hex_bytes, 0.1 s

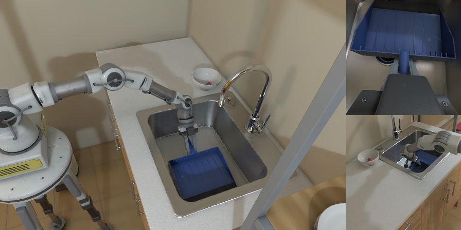R 126 971 717, 21 83 -52, -94 1 -35, 22. Camera 1768, 3 71 70, 100 -4 0

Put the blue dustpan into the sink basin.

7D2801845800800800FFF
